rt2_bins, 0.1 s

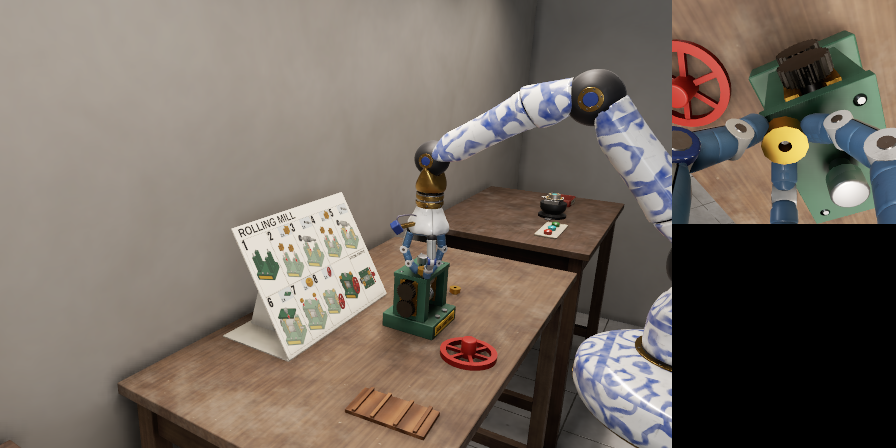R 566 0 961, 2 -3 -100, 61 -79 4, 23, tips 0 -20 146, 17 11 146, -15 9 146. Base. Camera 100 1064 1402, 53 -80 -28, -83 -56 1

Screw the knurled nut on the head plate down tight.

0 128 128 128 129 127 87 241 128 128 128 128 128 128 128 128 128 128 128 128
